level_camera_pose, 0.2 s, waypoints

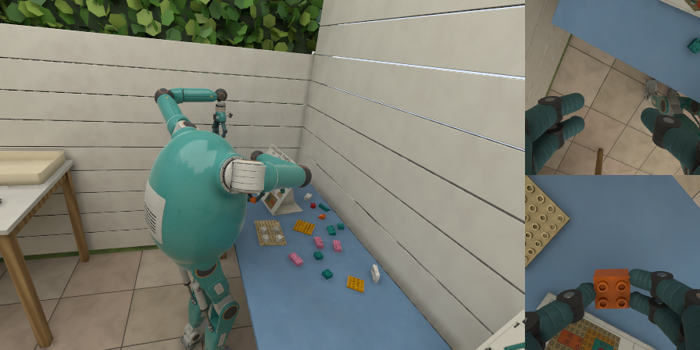R 21 730 1262, 0 100 1, -86 -1 52, 26, tips 0 -22 145, 12 22 146, -12 21 146. L -207 493 1542, 0 100 0, 63 0 -78, 50, tips 0 34 146, 12 -33 147, -12 -33 147. Base. Camera 827, 4 42 90, 100 -9 0
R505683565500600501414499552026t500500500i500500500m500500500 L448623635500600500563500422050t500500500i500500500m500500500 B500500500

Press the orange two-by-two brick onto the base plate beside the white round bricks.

R514681552499600500434499575012t500516494i500488496m500487496 L448623635500600500563500422051t500499500
